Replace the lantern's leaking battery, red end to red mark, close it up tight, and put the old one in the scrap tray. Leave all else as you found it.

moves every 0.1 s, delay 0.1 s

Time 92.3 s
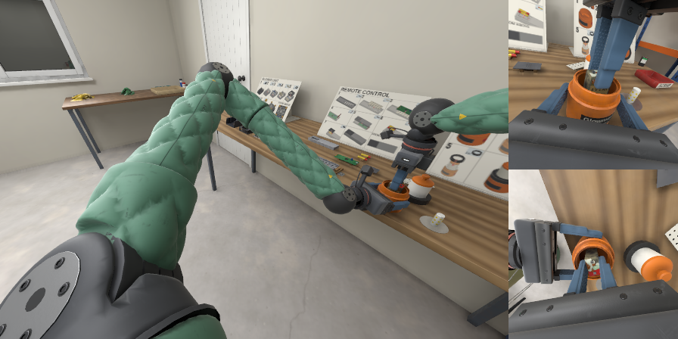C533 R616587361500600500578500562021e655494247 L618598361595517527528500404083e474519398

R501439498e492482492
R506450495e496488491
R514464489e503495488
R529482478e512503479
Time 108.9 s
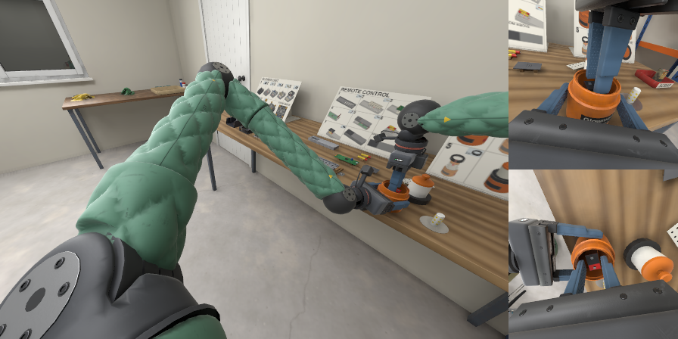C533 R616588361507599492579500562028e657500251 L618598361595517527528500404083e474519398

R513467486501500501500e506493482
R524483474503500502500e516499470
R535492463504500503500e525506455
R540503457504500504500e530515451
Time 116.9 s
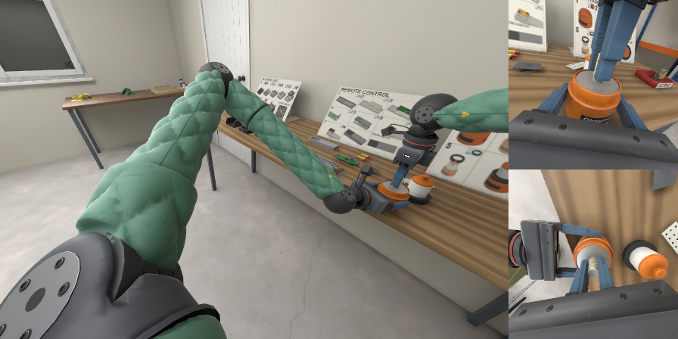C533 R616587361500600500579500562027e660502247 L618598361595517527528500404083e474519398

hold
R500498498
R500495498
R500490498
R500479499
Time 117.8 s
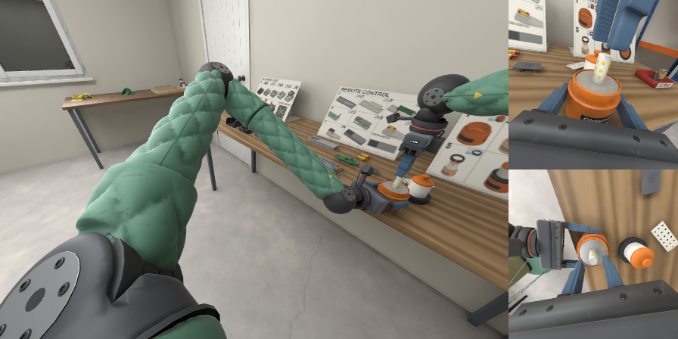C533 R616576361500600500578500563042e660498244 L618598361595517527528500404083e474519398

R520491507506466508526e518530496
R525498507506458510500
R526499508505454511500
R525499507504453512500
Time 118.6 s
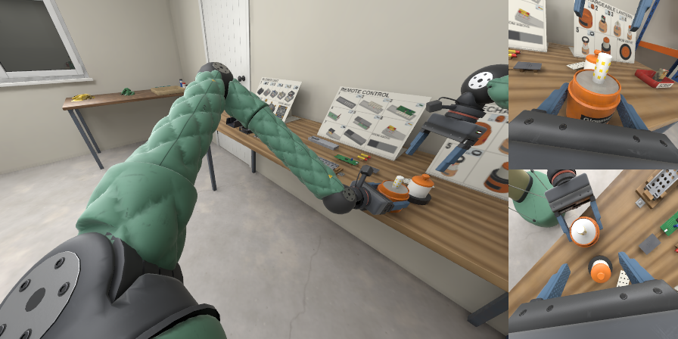C533 R635571368470595490470500595090e668525249 L617598361595517527528500404083e474519398

R524510502494460509500e481521542
R517515501495470506500e481509534
R510517499497483503500e486502524
R504512498499493500500
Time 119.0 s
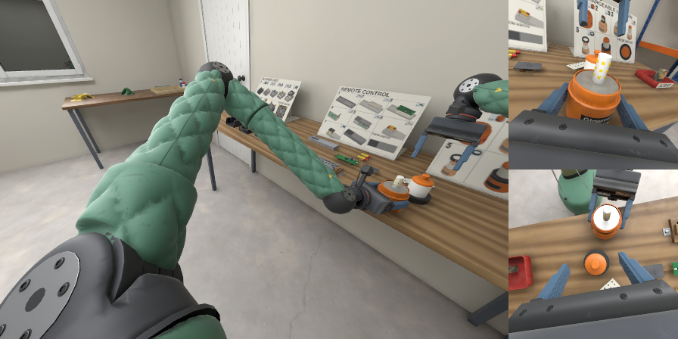C533 R644575369468589469429499571090e664528259 L617598361595517527528500404083e474519398

R502508498
hold
R500500499
hold
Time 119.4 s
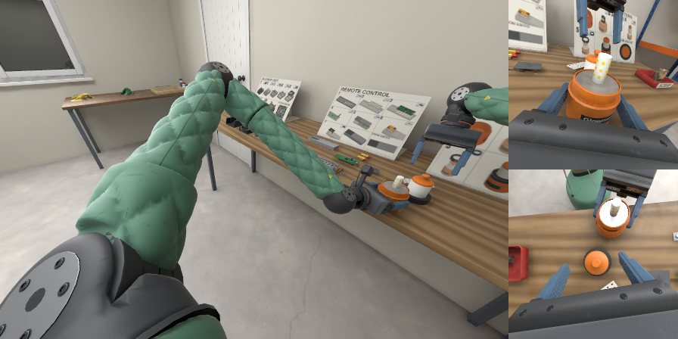C533 R645579369470589466425500566090e663528260 L617598361595517527528500404083e474519398

hold
R499505499
R499513500
R499521500
R500523500
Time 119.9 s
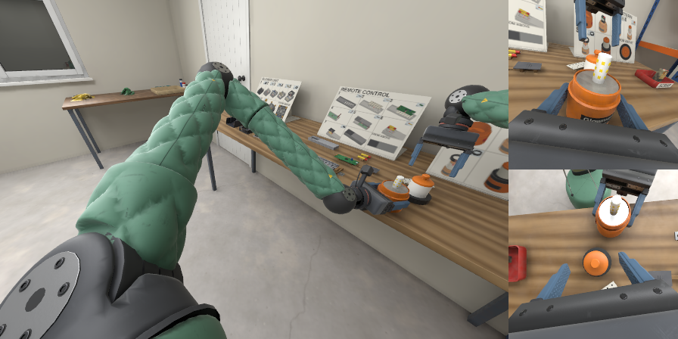C533 R645583369470589466425500566090e663531261 L618598361595517527528500404083e474519398

R500525499
R500526498
R500524498
R500520498e498515508
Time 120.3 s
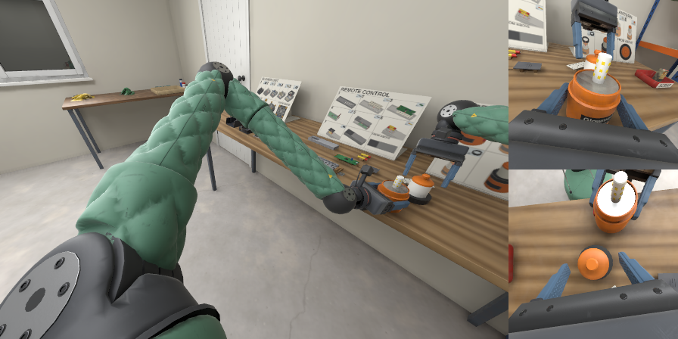C533 R645594369470589466425500566090e664537261 L617598361595517527528500404083e474519398

R500513499e496509509
R499506499e496507508
hold
hold
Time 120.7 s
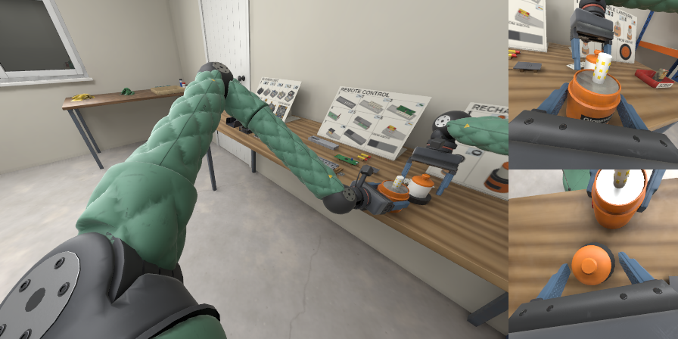C533 R644599369470589466425500566090e664538261 L618598361595517527528500404083e474519398

hold
R500498499500500500460
R500498499500500500460
R500498499500500500460
R500499498500500500460
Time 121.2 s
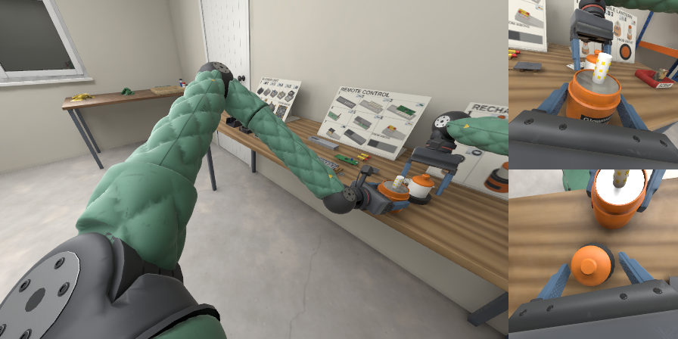C533 R644599370470589466425500566083e664538261 L618598361595517527528500404083e474519398

R500499498500500500460
R500499498500500500490
R500499499500500500490
R500499499500500500490
hold
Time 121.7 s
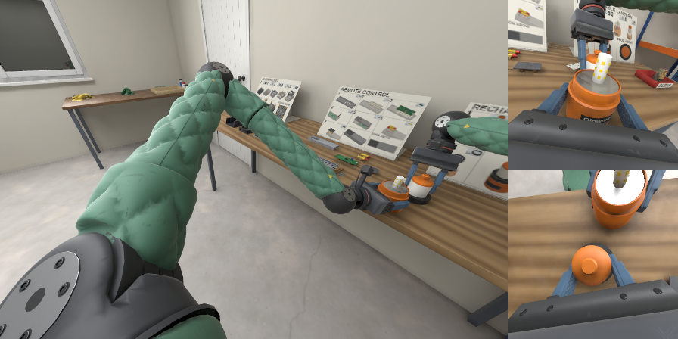C533 R645599370470589466425500566055e664538261 L618598361595517527528500404083e474519398

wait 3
R500494498
R500487498
R500469499
R500453499
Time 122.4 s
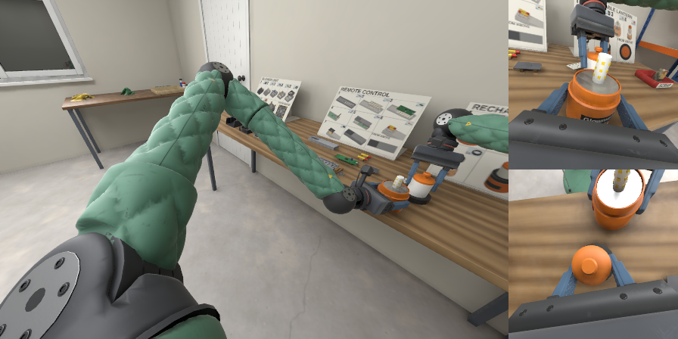C533 R644596369470589466425500566055e664537261 L617598361595517527528500404083e474519398

R500439499e490477506
R499436498e486467507
R495442497500497500500e483463508
R490452495500491500500e482468510
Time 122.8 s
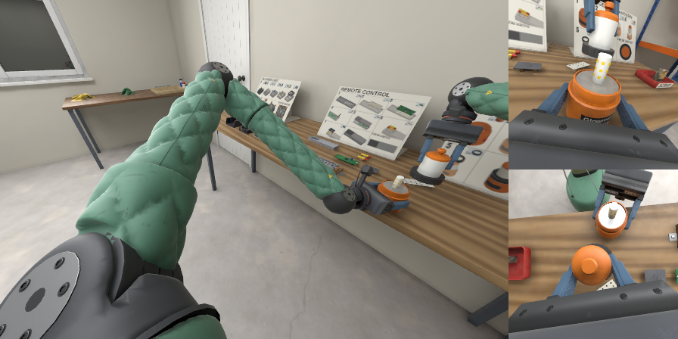C533 R644570369471589466424500565055e660521261 L618598361595517527528500404083e474519398

R477470490500479500500e481471511
R462485486500467500500e482479512
R450495483500458500500e485487513
R449498483500456500500e488495513
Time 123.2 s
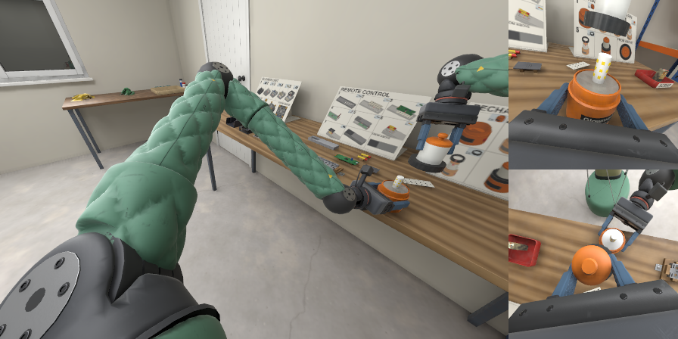C533 R630562365487589457404500528055e654510262 L618598361595517527528500404083e474519398

R457499485500462500500e490497512
R468503488499472500500e492502512
R482513493499484501500e496509510
R492523497500493501500
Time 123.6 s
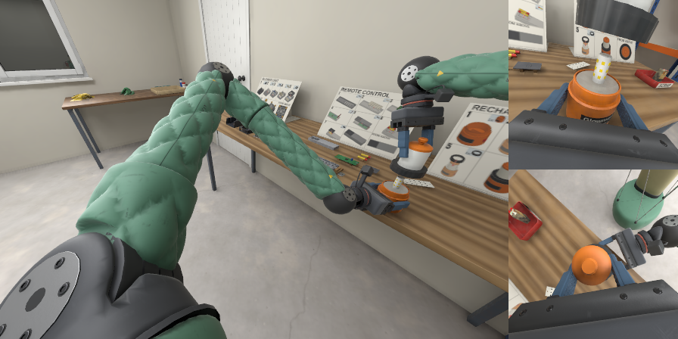C533 R617564360506589455401500488055e652507264 L618598361595517527528500404083e474519398

R499526498
R500521499
R500515499
R500509498
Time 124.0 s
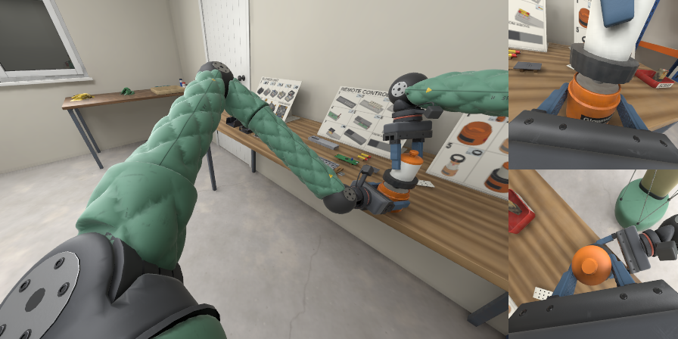C533 R616574360506589455401500485055e653513265 L618598361595517527528500404083e474519398

hold
R500499498
hold
hold
R500503500
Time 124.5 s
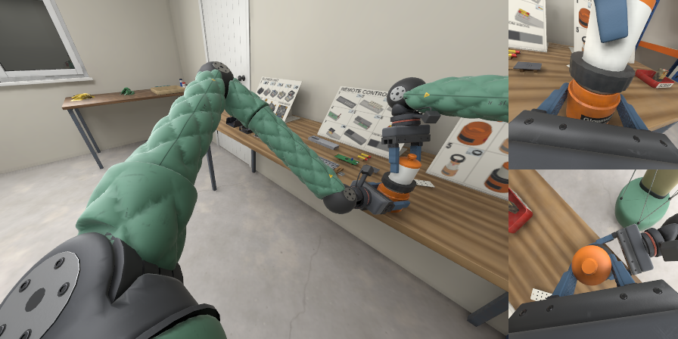C533 R616575360506589455401500485055e654513265 L618598361595517527528500404083e474519398

R500508500
R499509500
R500507499e498506507
R500506499
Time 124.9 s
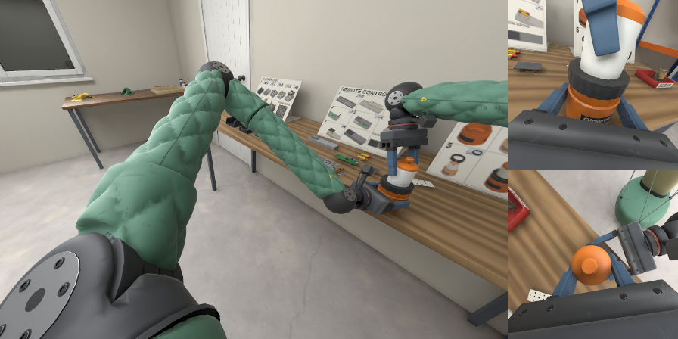C533 R616579360506589455401500485055e654515266 L618598361595517527528500404083e474519398

R500505498
R500503498
R500500499
hold
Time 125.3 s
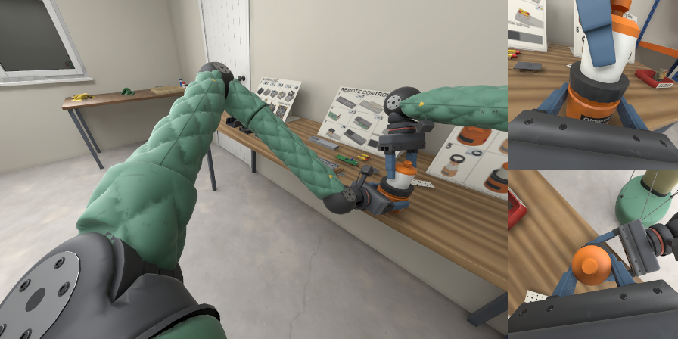C533 R616581360506589455401500485055e654515266 L618598361595517527528500404083e474519398

hold
R500500499500500500539
hold
hold
R500498498
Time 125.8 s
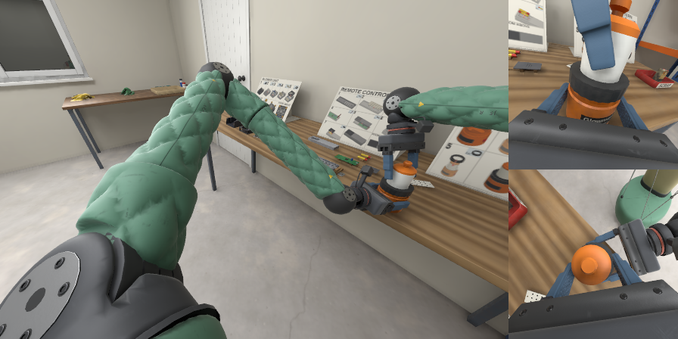C533 R616581361507589455401500485078e654516266 L618598361595517527528500404083e474519398

R500499498
R500504498
R500511498
R500518498
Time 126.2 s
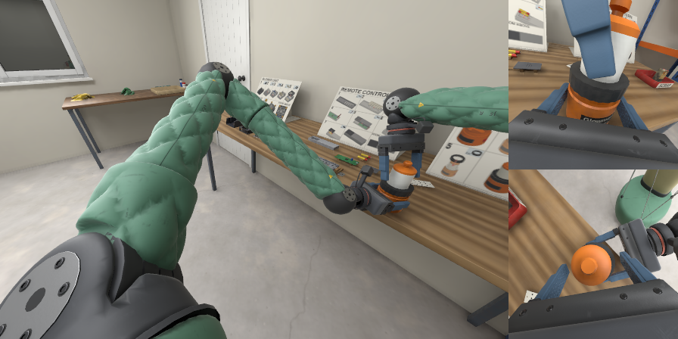C533 R616582360507589455401500485094e654516266 L618598361595517527528500404083e474519398

R500520498
R500514498
hold
hold
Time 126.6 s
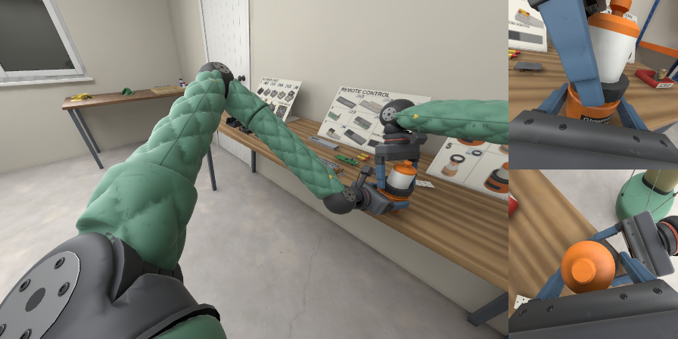C533 R616590360506589455401500485094e655520267 L618598361595517527528500404083e474519398

R500498499500500500460
R500498499500500500460
R500499499500500500460
R500499498500500500460
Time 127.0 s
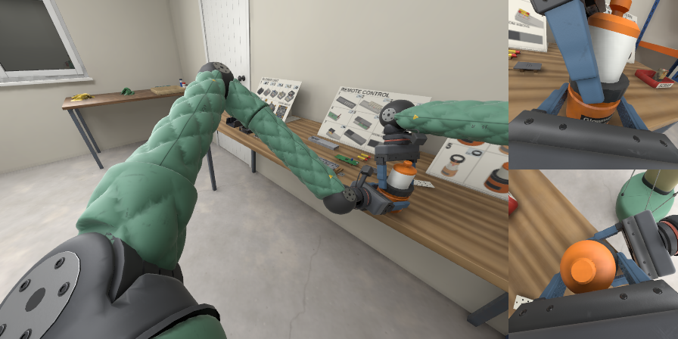C533 R616590360506589455401500485082e655520267 L618598361595517527528500404083e474519398

R500499498500500500490
R500499498501500500490
R500499498500500500490
hold
hold
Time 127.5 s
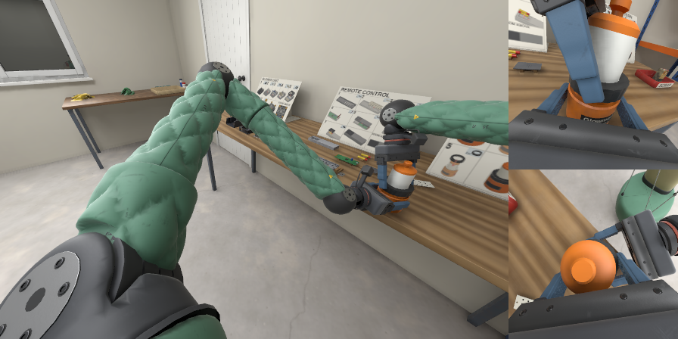C533 R616590360506589455401500485082e655521267 L618598361595517527528500404083e474519398

hold
hold
R500499498500505500500
R499499498500512500500e499504503
R499499498500525500500
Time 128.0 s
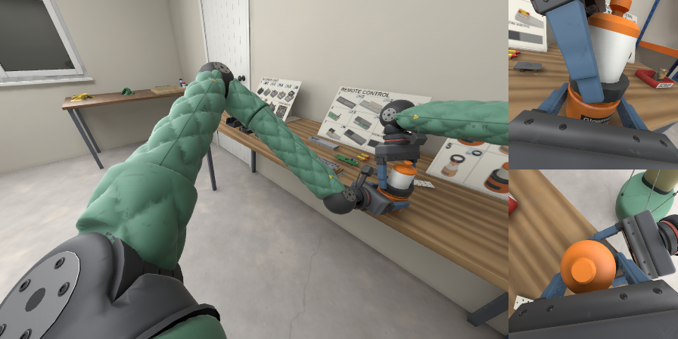C533 R616590360505589455401500487082e656521267 L618598361595517527528500404083e474519398

R499499498500538500500
R499499499500547500500e511508488
R499499499500551500500
R498499499500551499500e515502478
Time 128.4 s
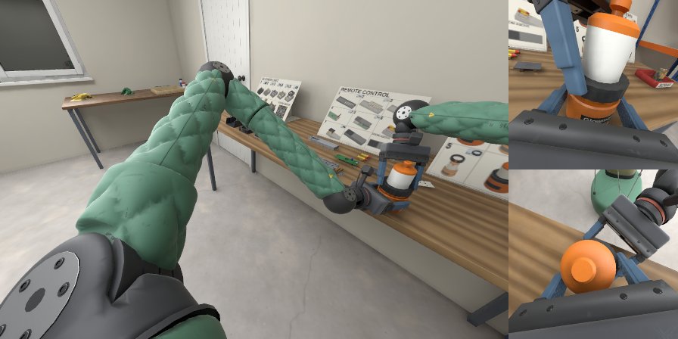C533 R616590360480589459410500543082e661521260 L618598361595517527528500404083e474518398

R498499499500552500500
R498499500500552500500e516496470
R499499500500551500500
R499499500500551500500e511486468
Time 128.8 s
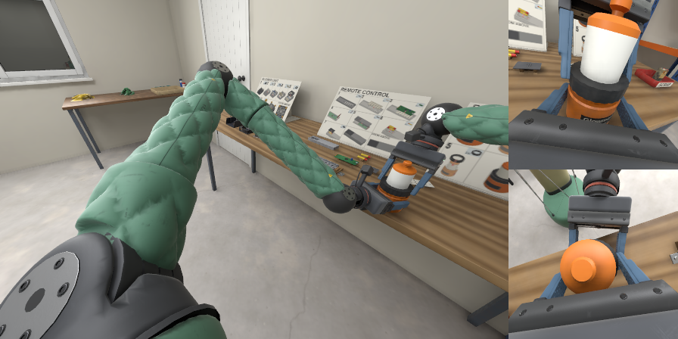C533 R615590361460589479453500588082e666520250 L617598361595517527527500404083e473518398

R499499500500551500500
R499499500500553500500
R499499500500552500500e496468477
R500499500499550500500
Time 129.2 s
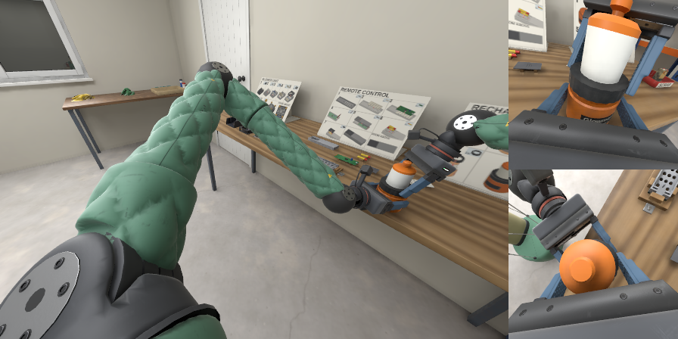C533 R615590361456589512525499597082e670511235 L617598362595517527527500404083e473519398

R500499500499548500500e474447495
R500499500500547500500
R499500500499546500500
R499500500499541500500e434432527
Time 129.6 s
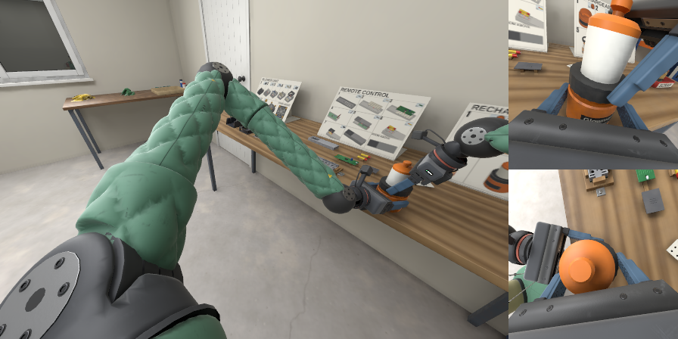C532 R615590362474589538582500558082e660487230 L617598362595517527528500404083e473519399

R500499500499535500500
R500499500499531500500e434457532
R501499499499530500500e449474528
R501499499499529500500e468488522
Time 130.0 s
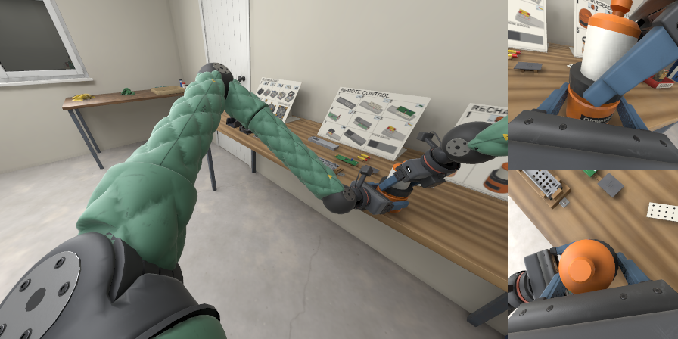C533 R616590362499589546600500503082e625457241 L618598362595516527528500404083e474519398

R501499499499527500500e482497519
R501499499499527500500e486501518
R501500499499530500500e483501521
R500500498500537500500e478502526
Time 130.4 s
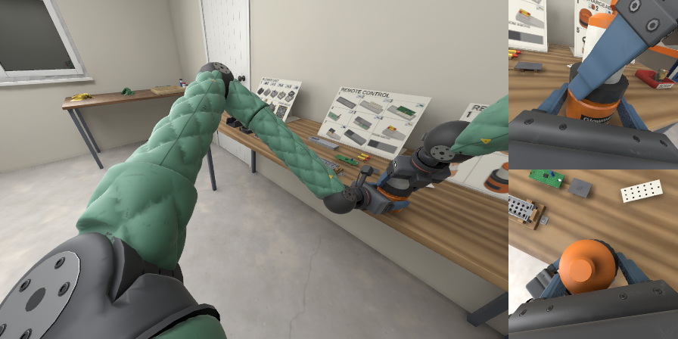C533 R616590362516589543593500464082e614453246 L618598362595517528528499404083e475519398

R500500498500543500500e490510527
R500500499499548501500e514524525
R501500499500549501500e537537524
R501500498501551501500e548548525
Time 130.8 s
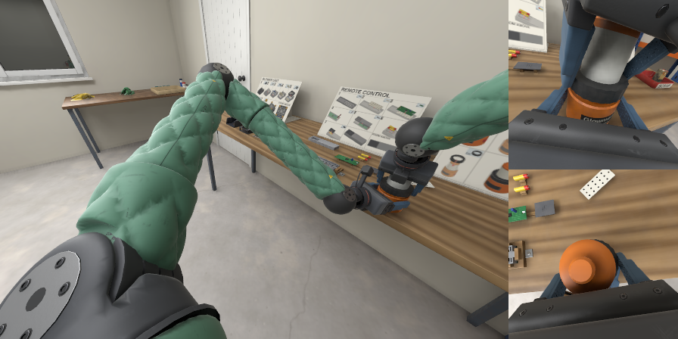C533 R617590361539589525555499417082e615458254 L618598361595517527528499404083e475519398

R500500499501552501500e553557526
R500500499501552501500e540555528
R500500499501551501500
R499500498501549501500
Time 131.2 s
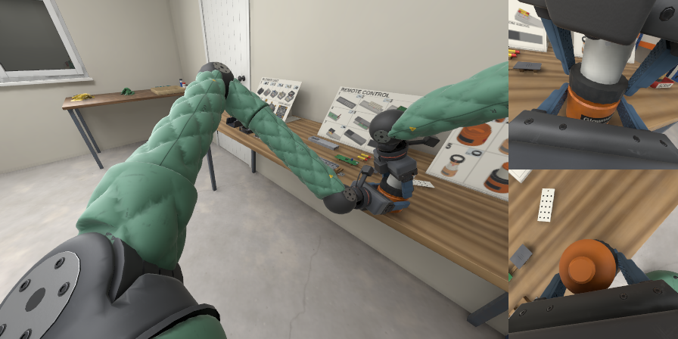C533 R617590361546589497494499400082e627472261 L618598361595517527528500404083e474519398

R498500499501545500500
R499500499501532500500
R499500499502518501500
R500499499502507501500
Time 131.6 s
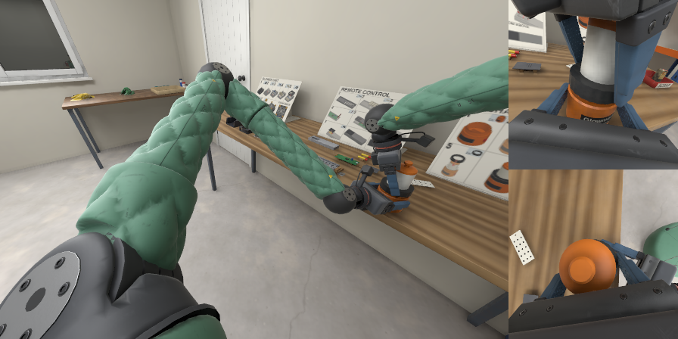C533 R617590360536589471439499421082e624477269 L618598361595516527527500404083e475519398

R500499499
R499499499501500500500
hold
R499499499501500501514
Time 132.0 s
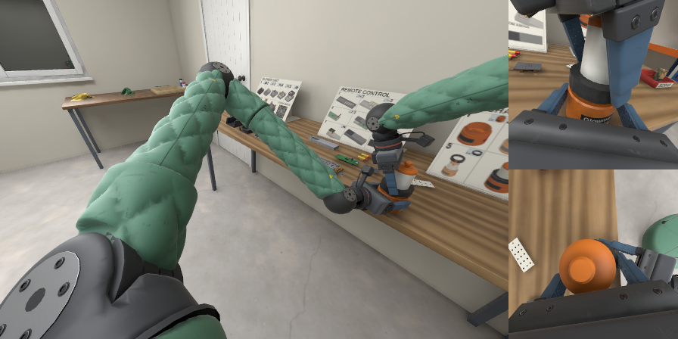C533 R617590360534589469434500425082e624478269 L618598361595516527528500404083e475519398

R500499499501500501512
hold
R500499499
R500499499501499500500
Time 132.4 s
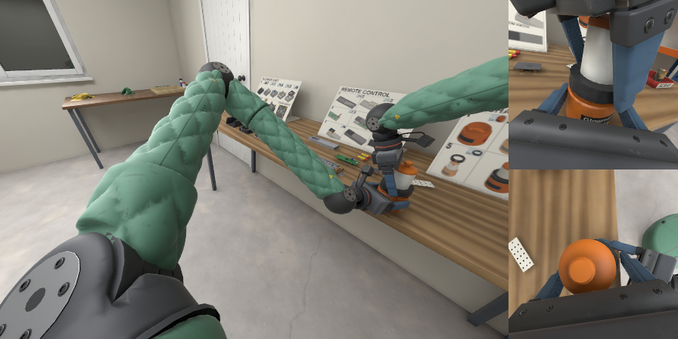C533 R616590360534589470434500425094e624478269 L618598361595516527528500404083e475519398

R500498499501494500500
R500498499500486500500
R501498499500471500500
R501499499500457500500
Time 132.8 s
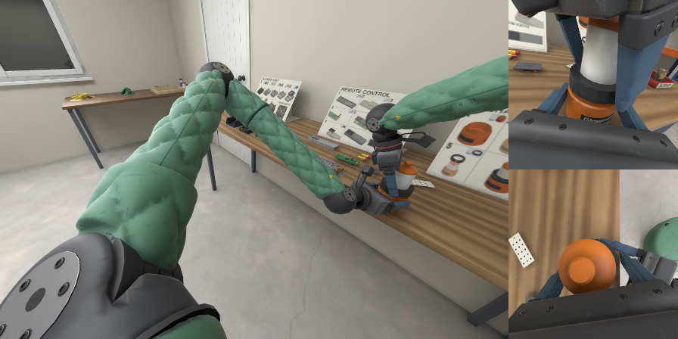C533 R616590361536589473441500420094e625477268 L618598361595516527528500404083e475519398

R501498499500449500500
R500498499500445500500
R500498500501443500500e531505470
R499499500501444500500
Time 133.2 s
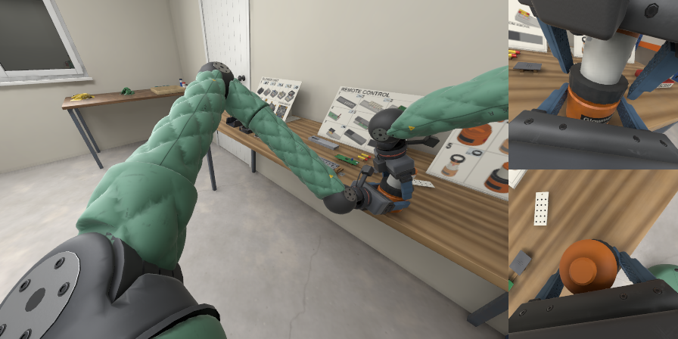C533 R617590361545589506515499401094e636475255 L618598361595516527528500404083e475519398

R499498500501444500500e540517465
R499499499500446500500
R500499499500448500500e543528467
R499499499500452501500
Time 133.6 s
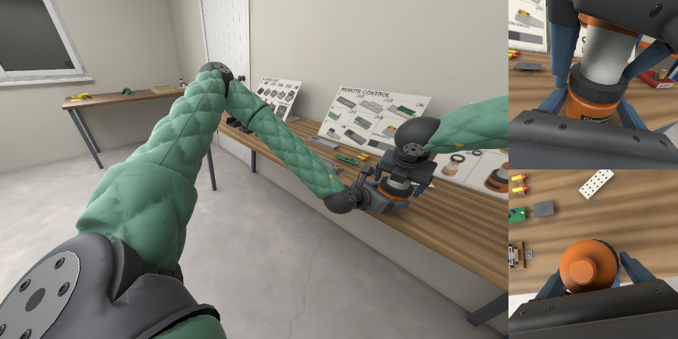C533 R616590361527589536581499441094e651481239 L618598361595516527528500404083e474519398

R499499500500457501500
R499499500501460501500e532538480
R500499499501461500500
R500498499501463500500
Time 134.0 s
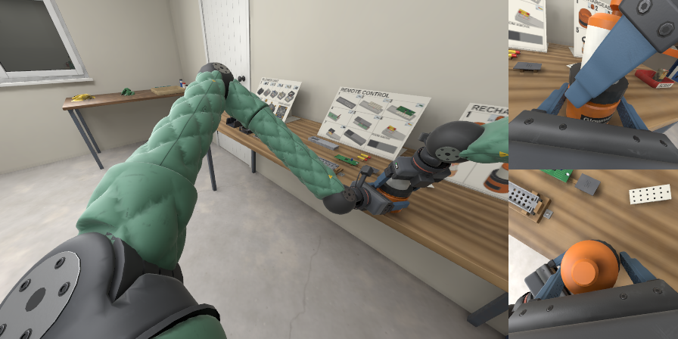C533 R615590362501589545600500498094e664494229 L618598362595516527528500404083e474519398

R499499499500463501500
R499499499500462501500
R499499498500461500500
R499499498500460500500e515547509
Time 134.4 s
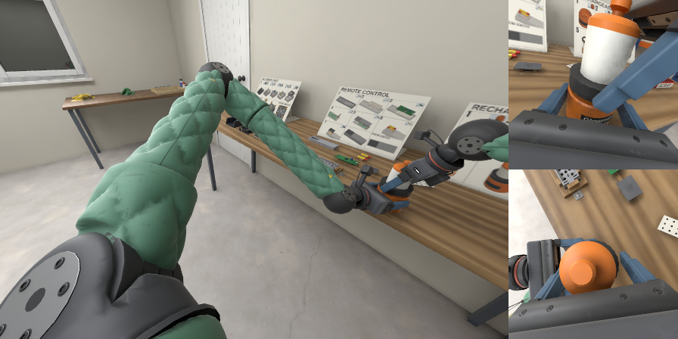C533 R615590362480589541590500543094e672508226 L618598362595517527528500404083e474519398

R498499498500458500500
R499499499500457500500
R499499499500458500500e501536525
R499499499500470500500
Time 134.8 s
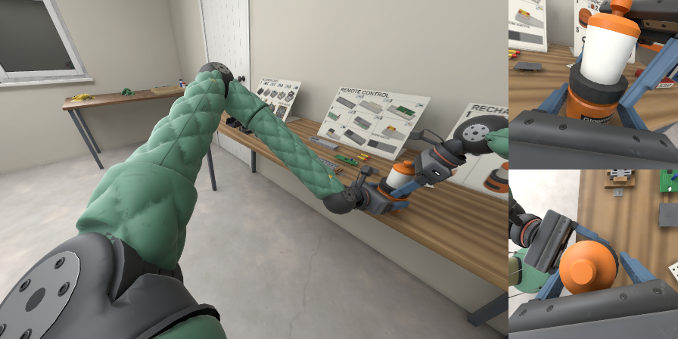C533 R615590361460589520545500589094e677528232 L618598362595517528528500404083e474519398

R499498498500485500460
R499498498501495500460
R499498499500498500460
R500499499500500500500
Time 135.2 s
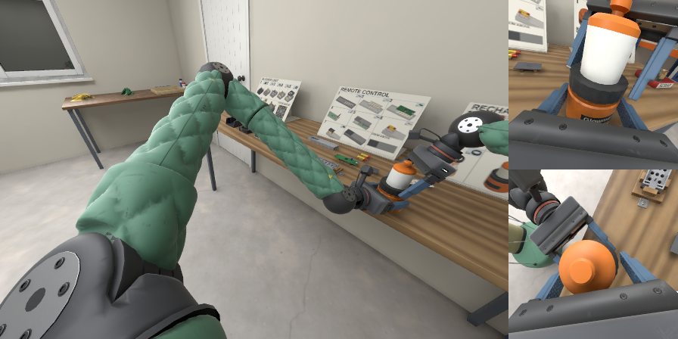C533 R615590361456589512526500597094e677530234 L618598361595516528528500404083e474519398

R500499499500500500490
R500499499500500500490
R500499499500501500490
R500499499500505500500
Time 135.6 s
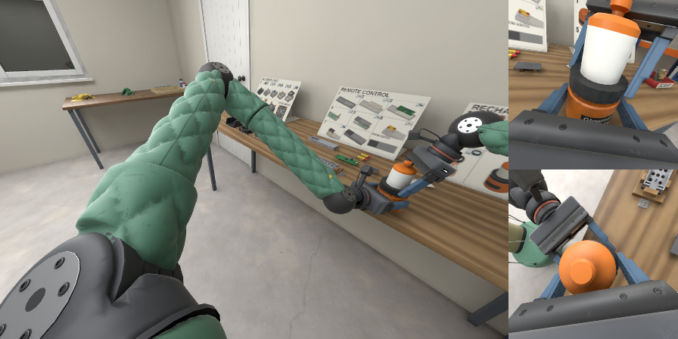C533 R615590361456589512525500597083e677530234 L618598361595517527528500404083e474519398

R500499500500510500500
R500499500500523500500e500489492
R500499500500537500500
R500499500500543500500
